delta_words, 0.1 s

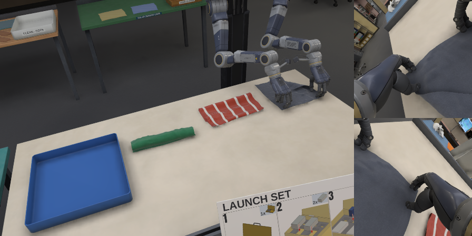R 444 899 1241, -1 100 1, 43 2 -90, 40, tips 15 19 125, 24 74 125, 6 74 125, -10 40 66, -21 39 59. L 636 900 1311, 0 100 1, -26 -1 96, 40, tips 15 -20 124, 24 -74 125, 6 -74 125, -10 -40 66, -21 -39 60. Base. Camera 916, -6 60 79, 100 10 0

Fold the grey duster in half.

R right 1 down 6 away 1 tipaway 0 open 1t500500500i500500500m500500500r500500500l500500500 L down 5 away 1 close 1t500500500i500500500m500500500r500500500l500500500
